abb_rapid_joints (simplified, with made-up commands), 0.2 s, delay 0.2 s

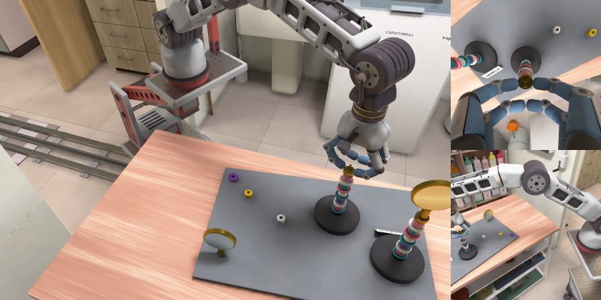R joints 4 52 52 0 76 168, 1007 -50 1037, 1 0 -100, -99 -14 -1, 20, tips 18 -18 131, 18 18 131, -18 8 127, -18 -9 127. Torso joints 429. Base. Camera 1229 -546 1607, -57 41 -71, 64 76 -7
MoveAbsJ [3.9,52.0,51.8,0.1,75.8,167.9], v10, fine, tool0;
g_MoveTo 19.6;
Set_thumb [18.3,-17.8,130.8];
Set_index [18.4,17.9,131.0];
Set_middle [-18.4,7.8,127.3];
Set_ring [-18.4,-8.6,127.1];
Set_torso [429.5];
Set_base [0.0,0.0,0.0];

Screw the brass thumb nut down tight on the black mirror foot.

MoveAbsJ [3.9,52.0,51.8,0.2,75.9,167.4], v10, fine, tool0;
g_MoveTo 33.9;
Set_thumb [18.3,-24.6,130.9];
Set_index [18.4,25.2,131.0];
Set_middle [-18.4,22.1,130.4];
Set_ring [-18.4,-21.8,130.1];
Set_base [-0.2,-0.1,0.0];
